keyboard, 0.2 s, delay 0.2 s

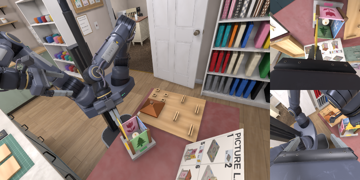R -364 261 426, 46 66 59, 54 31 -78, 110. L -149 419 308, 26 86 -43, 86 0 52, 3. Base. Camera 663, -12 63 77, 98 18 0

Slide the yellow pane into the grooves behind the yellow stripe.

L> a1 f4 x3
